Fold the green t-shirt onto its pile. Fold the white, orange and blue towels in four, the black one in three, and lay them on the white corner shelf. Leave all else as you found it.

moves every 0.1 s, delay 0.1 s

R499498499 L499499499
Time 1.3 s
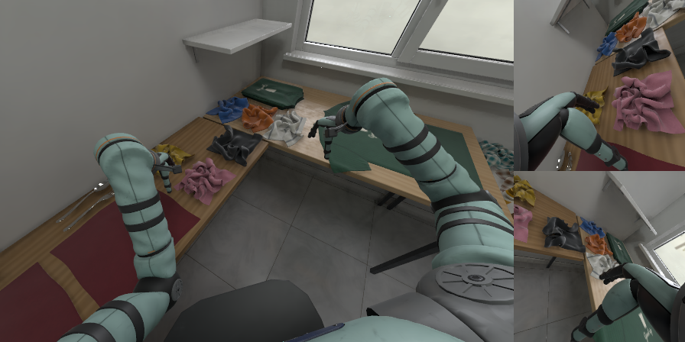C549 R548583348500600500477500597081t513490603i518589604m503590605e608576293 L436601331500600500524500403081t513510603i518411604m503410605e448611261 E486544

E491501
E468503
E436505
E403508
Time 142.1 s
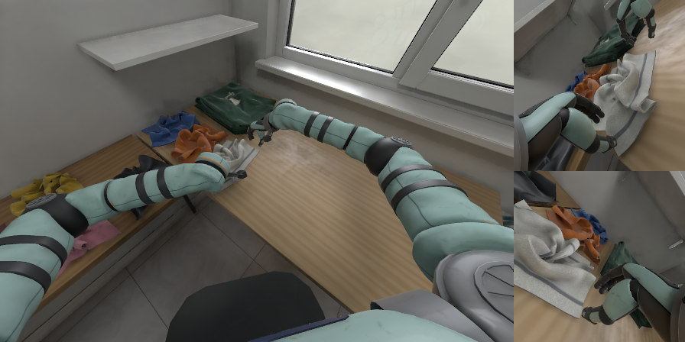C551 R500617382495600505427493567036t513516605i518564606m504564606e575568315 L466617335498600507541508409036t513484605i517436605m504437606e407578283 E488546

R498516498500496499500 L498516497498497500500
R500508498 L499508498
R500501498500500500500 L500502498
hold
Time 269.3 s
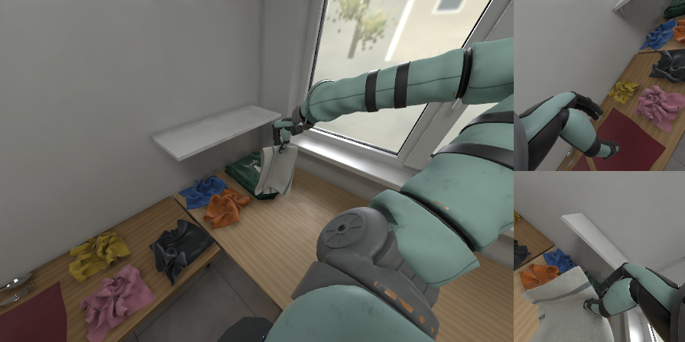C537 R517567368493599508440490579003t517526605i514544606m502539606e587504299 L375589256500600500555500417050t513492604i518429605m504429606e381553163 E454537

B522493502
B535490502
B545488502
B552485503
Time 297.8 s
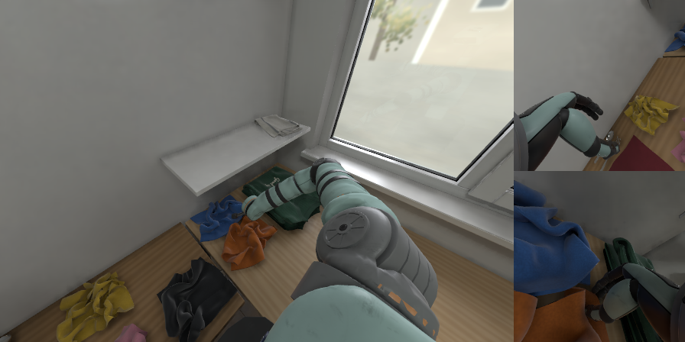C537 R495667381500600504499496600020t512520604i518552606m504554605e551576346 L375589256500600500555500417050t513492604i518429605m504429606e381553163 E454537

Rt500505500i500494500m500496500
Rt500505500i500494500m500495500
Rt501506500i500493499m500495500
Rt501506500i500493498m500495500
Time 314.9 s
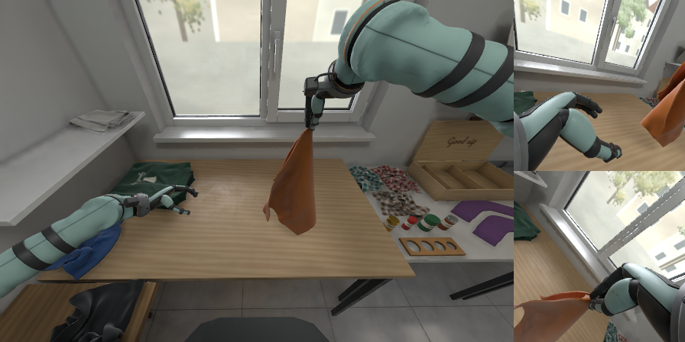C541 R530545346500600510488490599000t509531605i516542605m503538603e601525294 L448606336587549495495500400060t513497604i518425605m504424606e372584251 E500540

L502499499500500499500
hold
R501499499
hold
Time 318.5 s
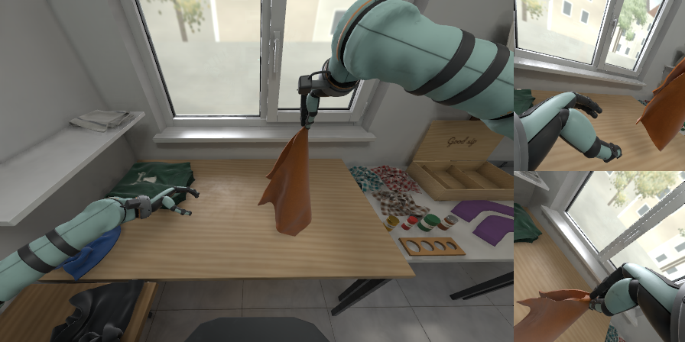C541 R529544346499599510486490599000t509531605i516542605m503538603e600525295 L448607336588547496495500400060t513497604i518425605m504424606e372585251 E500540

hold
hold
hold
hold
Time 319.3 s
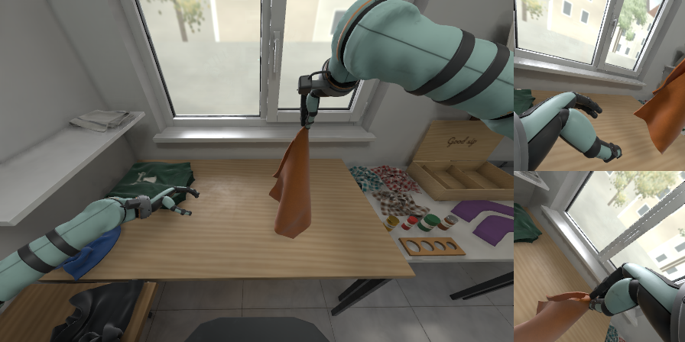C541 R529544346499599510486490599000t509531605i516542605m503538603e600525295 L448607336588547496495500400060t513497604i518425605m504424606e372585251 E500540

hold
hold
hold
hold
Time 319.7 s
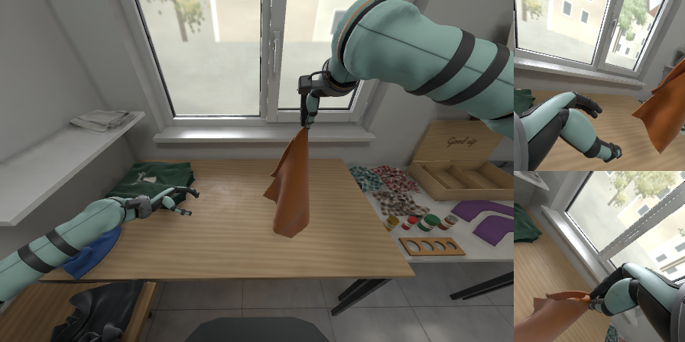C541 R529544346499599510486490599000t509531605i516542605m503538603e600525295 L448607336588547496495500400060t513497604i518425605m504424606e372585251 E500540

hold
hold
hold
hold
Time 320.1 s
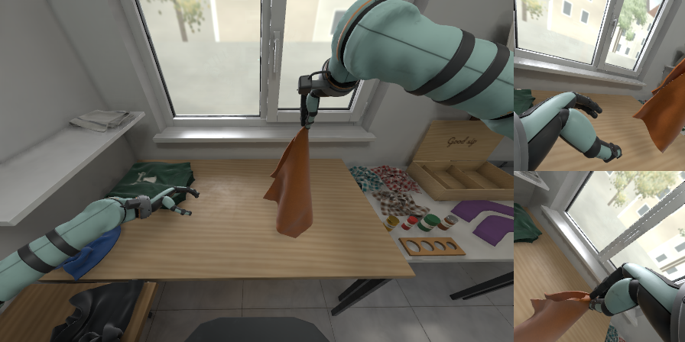C541 R529544346499599510486490599000t509531605i516542605m503538603e600525295 L448607336588547496495500400060t513497604i518425605m504424606e372585251 E500540

hold
hold
hold
hold
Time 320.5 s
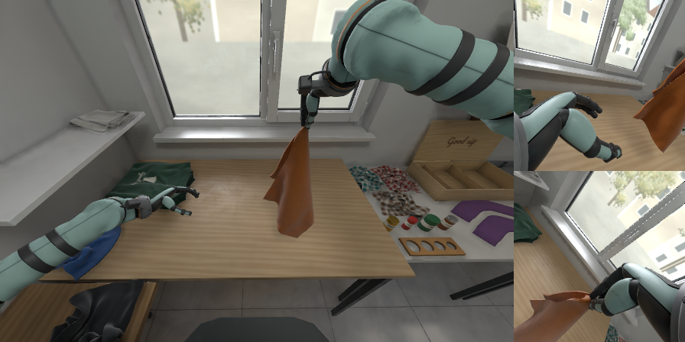C541 R529544346499599510486490599000t509531605i516542605m503538603e600525295 L448607336588547496495500400060t513497604i518425605m504424606e372585251 E500540

hold
hold
hold
hold
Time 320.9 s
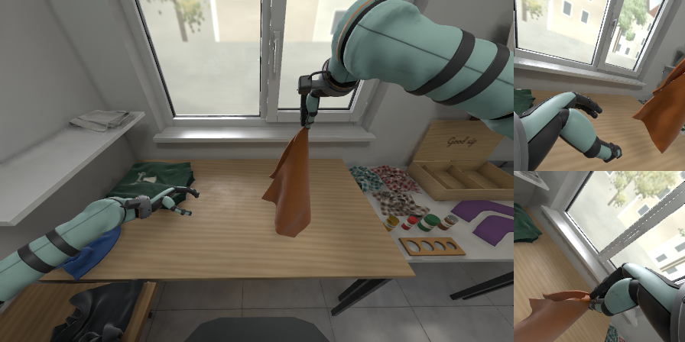C541 R529544346499599510486490599000t509531605i516542605m503538603e600525295 L448607336588547496495500400060t513497604i518425605m504424606e372585251 E500540

hold
hold
hold
hold
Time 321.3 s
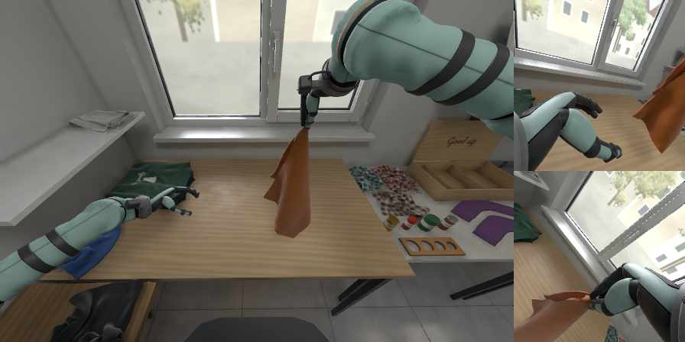C541 R529544346499599510486490599000t509531605i516542605m503538603e600525295 L448607336588547496495500400060t513497604i518425605m504424606e372585251 E500540

hold
hold
hold
hold
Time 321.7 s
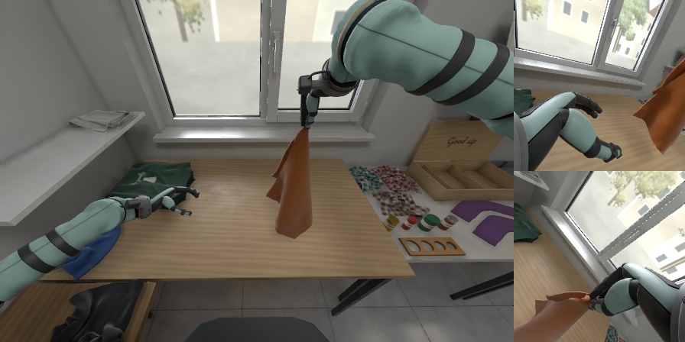C541 R529544346499599510486490599000t509531605i516542605m503538603e600525295 L448607336588547496495500400060t513497604i518425605m504424606e372585251 E500540

L504500504500501499500t500496500i500502500m500502500
L508502509500501498500t500494500i500505500m500505500
L512505515500501497500t500494500i500505500
L516506519500501497500t500494500i500505500m500505500
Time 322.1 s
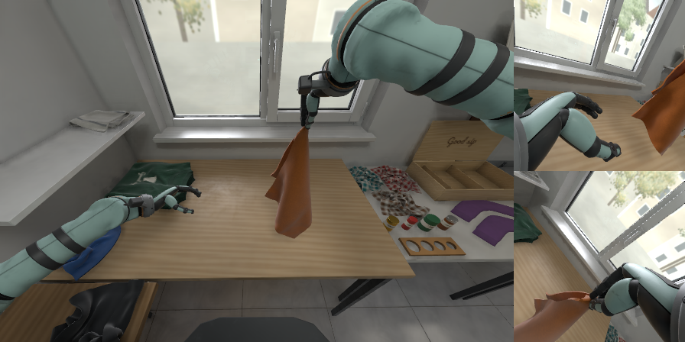C541 R529544346499599510486490599000t509531605i516542605m503538603e600525295 L450608338589545495494500400055t513494604i518427605m504426606e374588253 E500540

L520507522500502496500t500495500i500505500m500505500
L523508523500503495500t500498500i500501500m500501500
L526509523499503495500t500493500i500505500m500503500
L527509522499502495500t500499500i500501500m500501499
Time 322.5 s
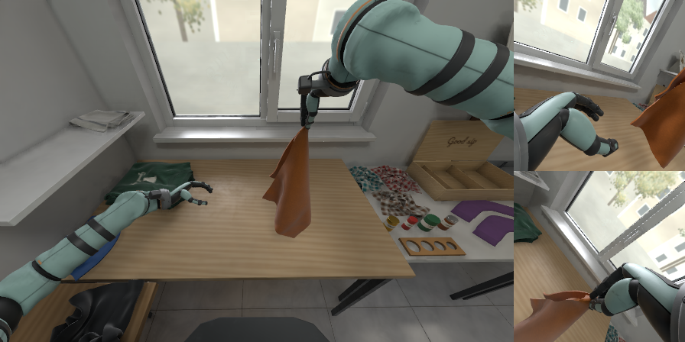C541 R529544346499599510486490599000t509531605i516542605m503538603e600525295 L458611348592539491490500401044t513488604i518432605m504432606e383596263 E500540

L528510519500502494500t500492499i500506499m500504499
L530510516500502494500t500502500i500501500m500501500
L531509513500502494500i500499500
L533509511500502494500
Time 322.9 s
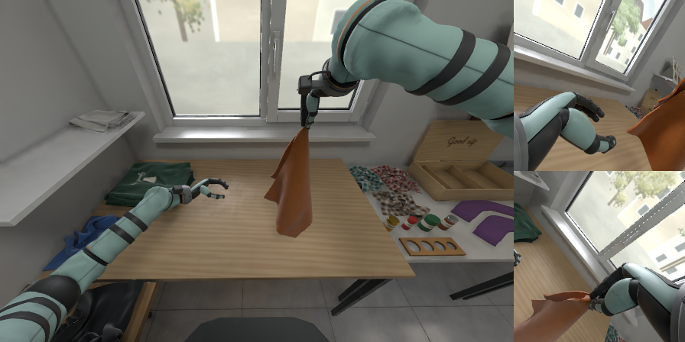C541 R529544346499599510486490599000t509531605i516542605m503538603e600525294 L471616357594530486485500401035t513483604i518436605m504435605e397604272 E500540

L533509508499502495500i500499500
L534509505499502496500
L535508503500501496500
L535507502500501496500
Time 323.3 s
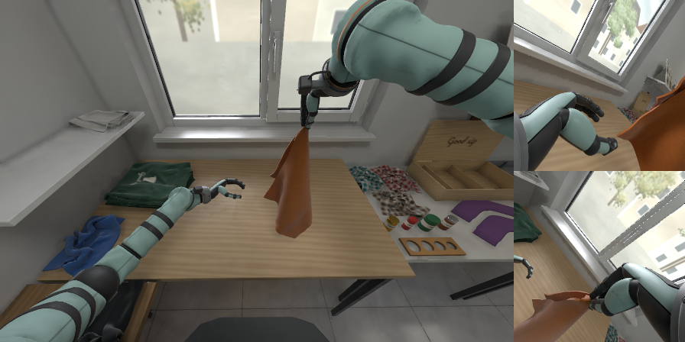C541 R529544346499599510487490599000t509531605i516542605m503538603e600525294 L486621361596522481481500402040t513487604i518434605m504434605e411609278 E500540

L535507500499501498500
L534506497
L531505494500500500500
L526503493
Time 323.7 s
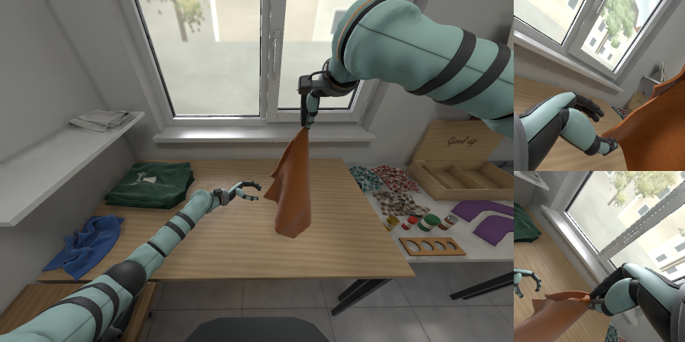C541 R528544346499599510486490599000t509531605i516542605m503538603e599525294 L502624361596518480479500402040t513487604i518434605m504434605e423611281 E500540

L519502494
L514501494
L507500496
hold
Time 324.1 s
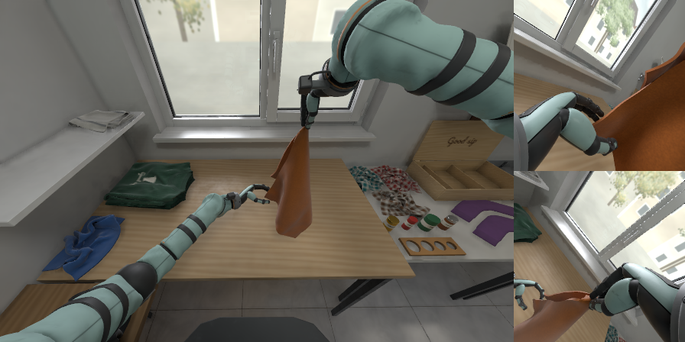C541 R528544346499599510486490599000t509531605i516542605m503538603e599525294 L511626359596518480479500402040t513487604i518434605m504434605e428612281 E500540

hold
hold
L500498499
hold
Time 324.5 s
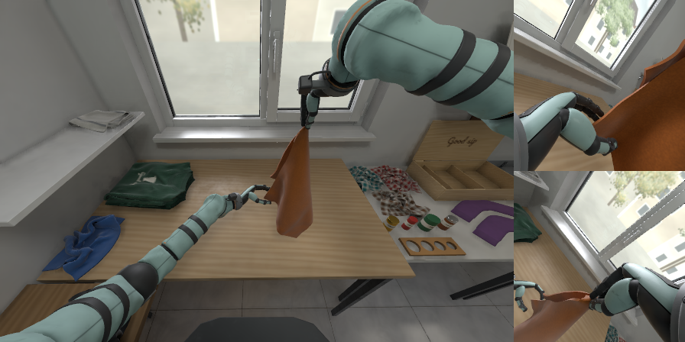C541 R529544346499599510486490599000t509531605i516542605m503538603e599525294 L512626358596518480479500402040t513487604i518434605m504434605e429612281 E500540

hold
hold
hold
hold
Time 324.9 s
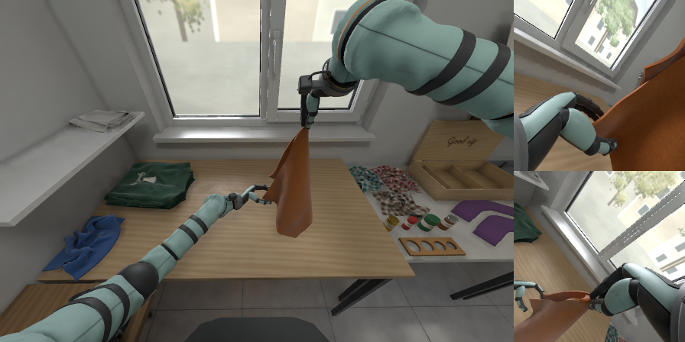C541 R528544346499599510486490599000t509531605i516542605m503538603e599525294 L512626358596518480479500402040t513487604i518434605m504434605e429612281 E500540

hold
hold
hold
hold
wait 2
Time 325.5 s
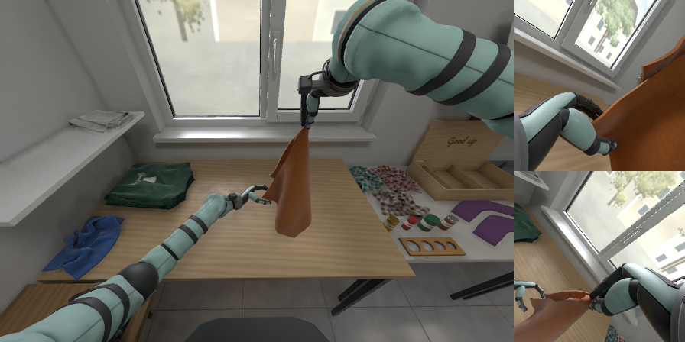C541 R528544346499599510486490599000t509531605i516542605m503538603e599525294 L512626358596518480479500402040t513487604i518434605m504434605e429612281 E500540

hold
hold
hold
hold
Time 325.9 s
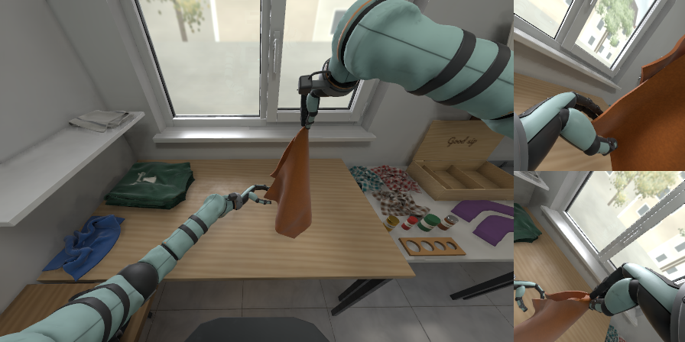C541 R528544346499599510486490599000t509531605i516542605m503538603e599525294 L512626358596518480479500402040t513487604i518434605m504434605e429612281 E500540

hold
hold
hold
hold
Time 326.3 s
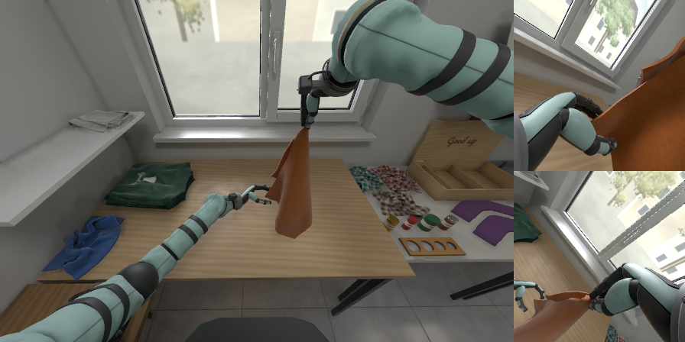C541 R528544346499599510486490599000t509531605i516542605m503538603e599525294 L512626358596518480479500402040t513487604i518434605m504434605e429612281 E500540

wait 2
L499498501t500495500i500505500m500505500
L499498503
L500498502t500495500m500505500
Lt500496500i500504500m500505500
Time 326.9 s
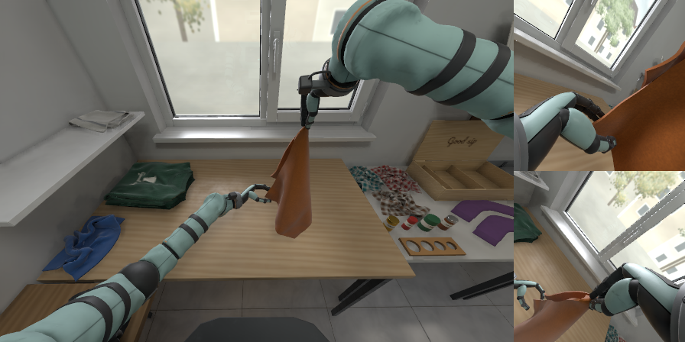C541 R528544346499599510486490599000t509531605i516542605m503538603e599525294 L512626360596518480479500402033t513483604i518439605m504438605e429612282 E500540

Lt500496500i500504500m500505500
Lt500496500i500504500m500505500
Lt500496500i500504500m500505500
Lt500496500i500504500m500505500
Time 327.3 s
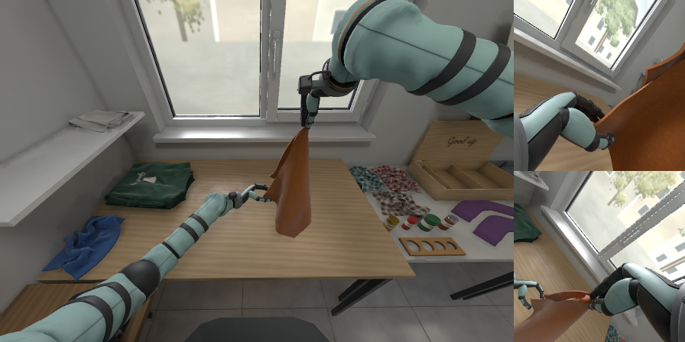C541 R528544346499599510486490599000t509531605i516542605m503538603e599525294 L512626360596518480479500402023t513479604i518443605m504444605e430612282 E500540

Lt500496500i500504500m500505500
Lt500496500i500504500m500505500
Lt500496500i500504500m500505500
Lt500496500i500504500m500505500
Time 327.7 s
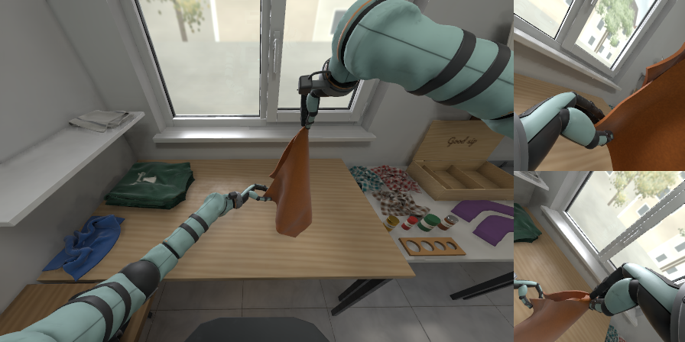C541 R529544346499599510486490599000t509531605i516542605m503538603e599525294 L512626360596518480479500402013t513474605i517448605m504450606e430612282 E500540

Lt500495500i500505500m500506500
Lt499495500i500505500m500506500
Lt499495500i500505500m500506500
Lt500495500i500505500m500506499
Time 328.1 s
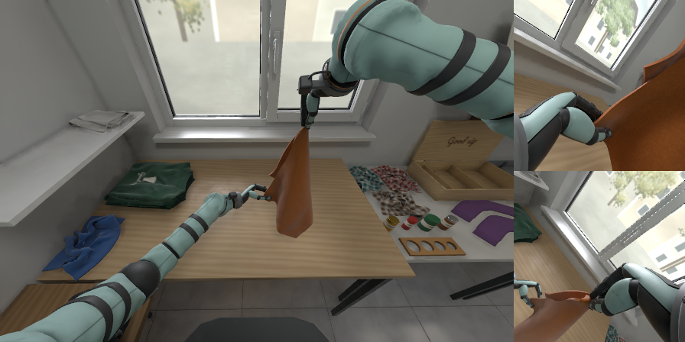C541 R528544346499599510486490599000t509531605i516542605m503538603e599525294 L512626360596518480479500402002t513470605i518453605m504457606e430612282 E500540

Lt500494499i500506499
Lt500494500i500507499
Lt500497499i500507498
Lt500491497i499505498m500505498
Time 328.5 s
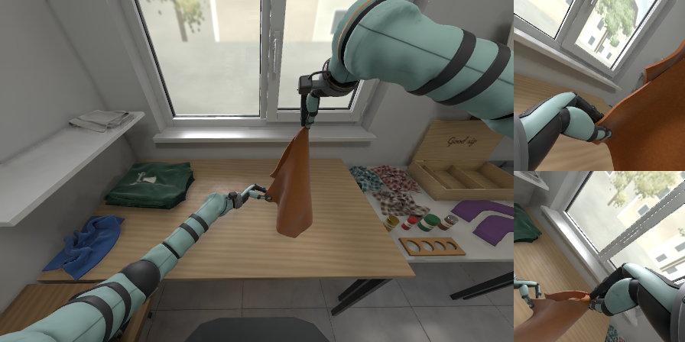C541 R528544346499599510486490599000t509531605i516542605m503538603e599525294 L512626360596518480479500402000t513470606i518456606m504458607e430612282 E500540

Lt501482494i499509496m500508496
Lt502475491i498512495m501509496
Lt502474490i499513494m501509495
hold
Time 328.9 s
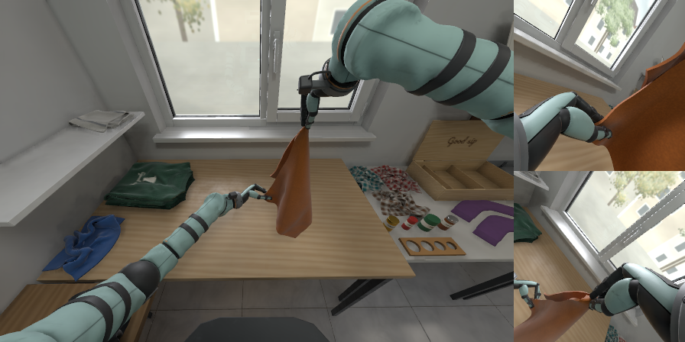C541 R528544346499599510486490599000t509531605i516542605m503538603e599525294 L512626360596518480479500402000t512470606i515458605m505460606e430612282 E500540

hold
Lm498507496
R500498498 L498498499
R503499497 L495497497501500502500
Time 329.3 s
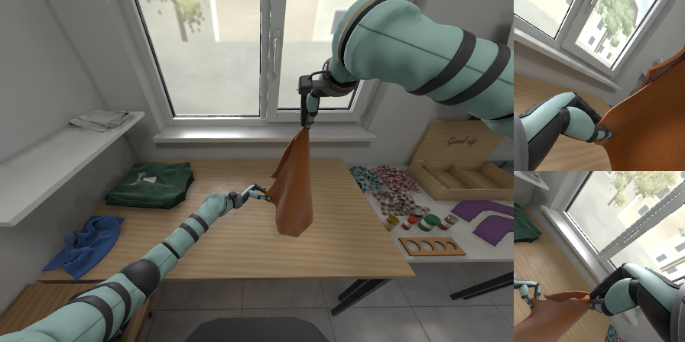C541 R529544346499599510486490599000t509531605i516542605m503538603e599525294 L512626360596518480479500402000t512471606i515459605m506461606e430612282 E500540

R506501496 L491496495501500505500
R508503494 L486494493501500508500
R510505493499500500500 L482493491502500511500
R512507492 L480492489503499513500
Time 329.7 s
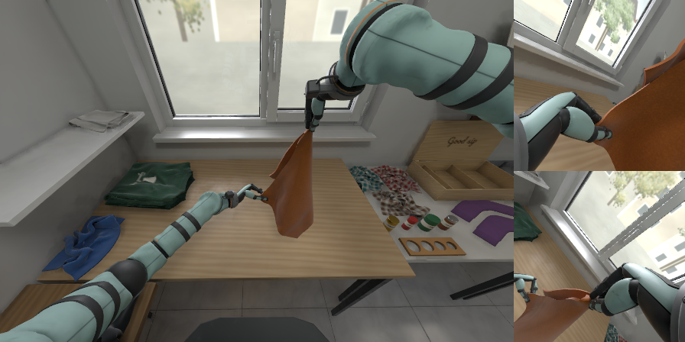C541 R532546344499599510486490599000t509531605i516542605m503538603e602526293 L507625358594527480480500402000t512471606i515459605m506461606e422610282 E500540

R514508492499500500500 L478491488502499514500e461475507
R514510492498500500500 L478489488502500514500e464473506
R513511492 L479488488502501514500e470476504
R513512492499500499500 L480487488502501514500e475479502
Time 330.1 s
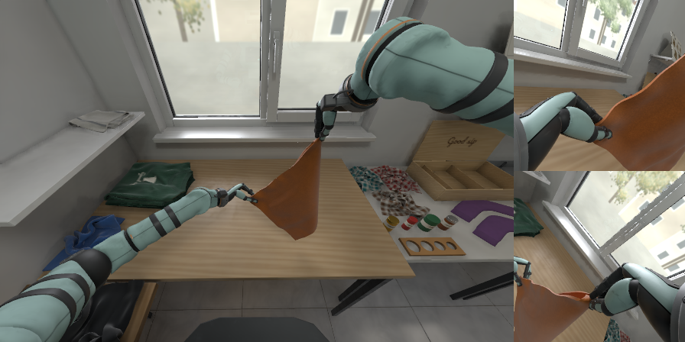C541 R538551341499600508487492599000t509531605i516542605m503538603e608528289 L497622353586547483481499402000t512471606i515459605m506461606e406600284 E500540

R513512492498500499500 L481486487502500514500e479481500
R511513492 L482485487502500514500
R510514492 L482485487502500515500
R510514492499500500500 L483485487503500515500
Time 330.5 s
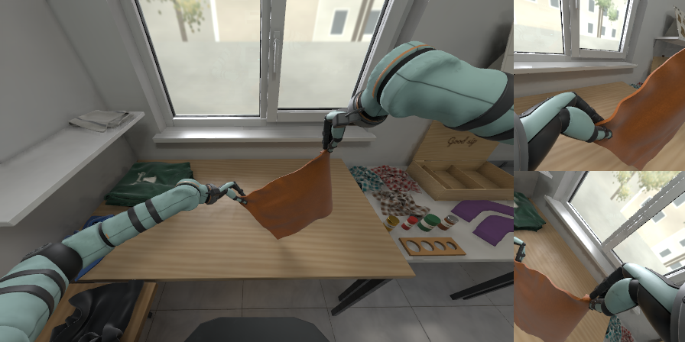C541 R543557338499600507486493599000t509531605i516542605m503538603e613531284 L488617348574566486482499402000t512471606i515459605m506461606e395592284 E500540

R509515493498500500500 L484484488503499514500
R508516493 L485483488502499514500
R507517493499500499500 L486483487502500515500
R507517493499500499500 L487482487502500515500
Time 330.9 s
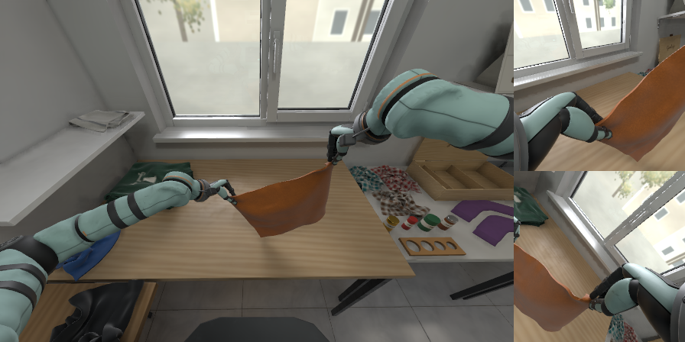C541 R547565336500600505486495599000t509531605i516542605m503538603e617534280 L480611343558581490484500401000t512471606i515459605m506461606e389584284 E500540

R505517493498500500500 L488482487502500515500
R505518493 L488482487501500515500
R504519493499500500500 L489481487501500515500
R503519493 L492481486502500515500
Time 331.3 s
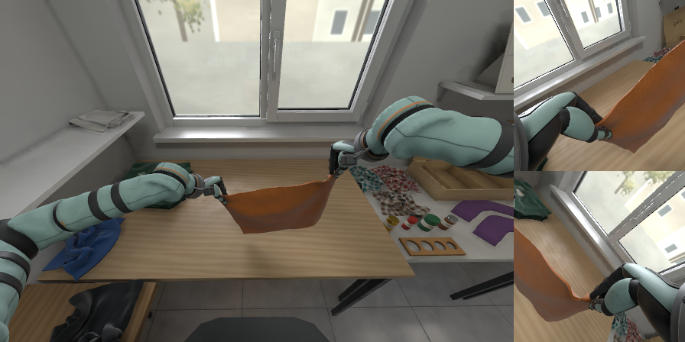C541 R550573333500600503486497599000t509531605i516542605m503538603e620538277 L474604338538592494485500401000t512471606i515459605m506461606e386573286 E500540

R501519493499500500500 L493481486502500515500
R500520494 L494481486501500514500
R499520494499500500500 L494481486501500514500
R499517494 L495483488502500514500
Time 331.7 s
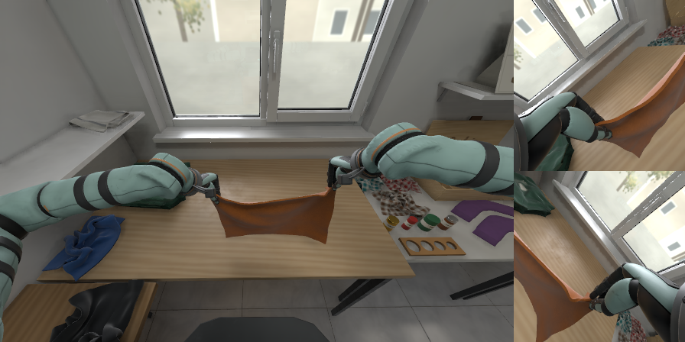C541 R550583331500600502486498599000t509531605i516542605m503538603e622542276 L470596333518598498486500401000t512471606i515459605m506461606e386563290 E500540

R499514495499500499500 L497485490501500512500
R498511496 L498487491501500509500
R498508497 L498491493501500506500
R499503497 L499495496500500503500
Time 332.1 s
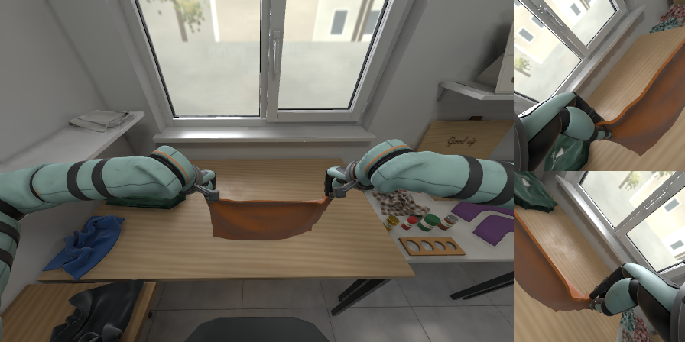C541 R549590329500600500486500599000t509531605i516542605m503538603e621545276 L468591329502600501486501401000t512471606i515459605m506461606e389553294 E500540

hold
hold
hold
hold
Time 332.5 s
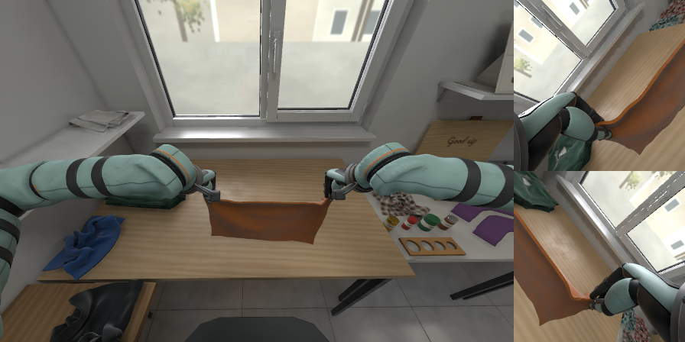C541 R549590329501600500486500599000t509531605i516542605m503538603e622546276 L468590328500600500486500401000t512471606i515459605m506461606e390552295 E500540

hold
R499499499
hold
hold
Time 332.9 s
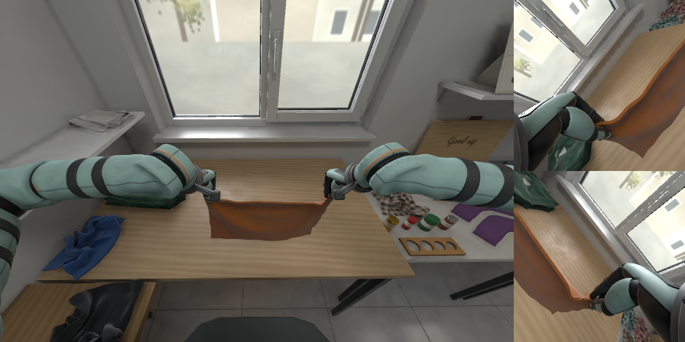C541 R549590329501600500486500599000t509531605i516542605m503538603e621546276 L468590328500600500486500401000t512471606i515459605m506461606e390552295 E500540

hold
hold
hold
hold
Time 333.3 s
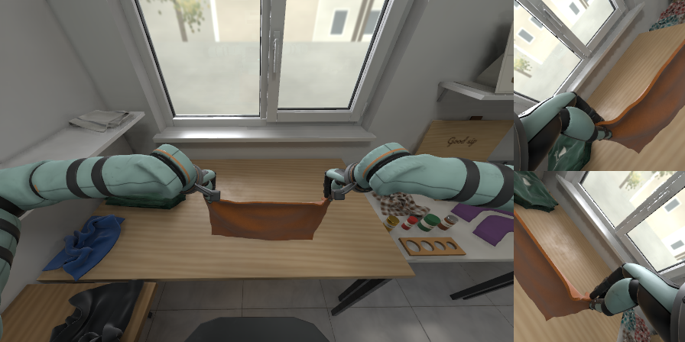C541 R549590329501600500486500599000t509531605i516542605m503538603e621546277 L468590328500600500486500401000t512471606i515459605m506461606e390552295 E500540

hold
hold
hold
hold
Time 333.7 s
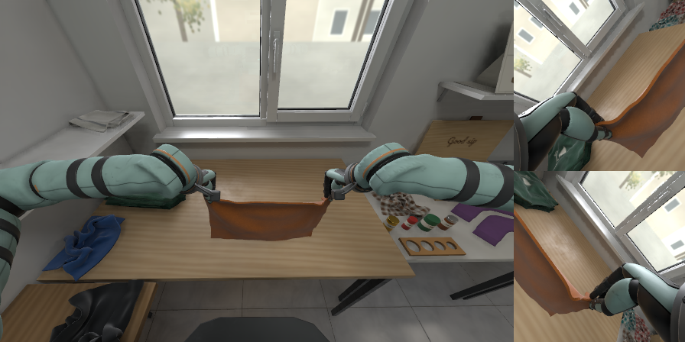C541 R549590329501600500486500599000t509531605i516542605m503538603e621546277 L468590328500600500486500401000t512471606i515459605m506461606e390552295 E500540

hold
hold
hold
hold
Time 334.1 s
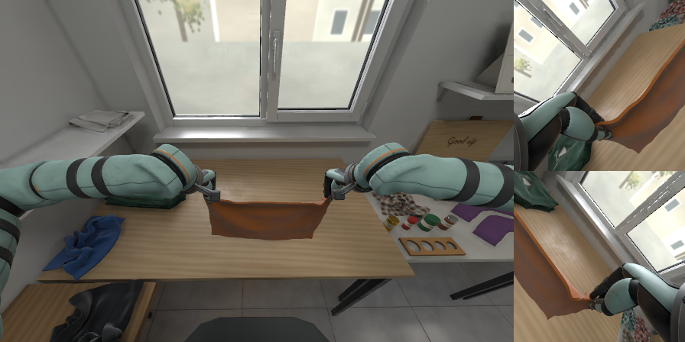C541 R549590329501600500486500599000t509531605i516542605m503538603e621546277 L468590328500600500486500401000t512471606i515459605m506461606e390552295 E500540

hold
hold
hold
hold
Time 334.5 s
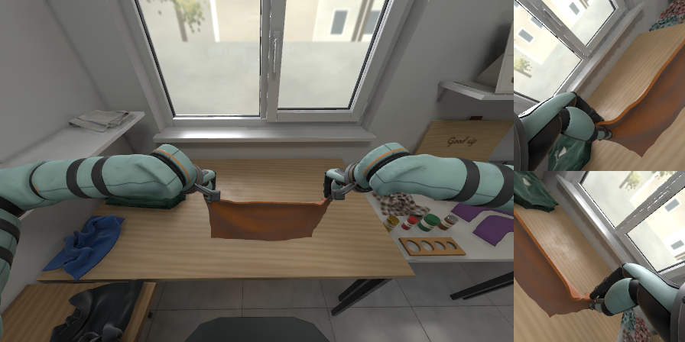C541 R549590329501600500486500599000t509531605i516542605m503538603e621546277 L468590328500600500486500401000t512471606i515459605m506461606e390552295 E500540

hold
hold
hold
hold
R500504496499500500500 L500504496
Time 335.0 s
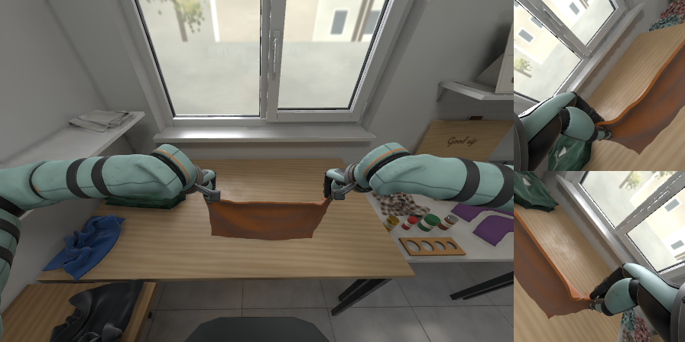C541 R549590329501600500486500599000t509531605i516542605m503538603e621546277 L468590328500600500486500401000t512471606i515459605m506461606e390552295 E500540

R500510492 L500511492499500501500
R499517491499500500500 L500518491498500501500
R499524492498500500500 L500524492498500500500
R500529497 L500529497
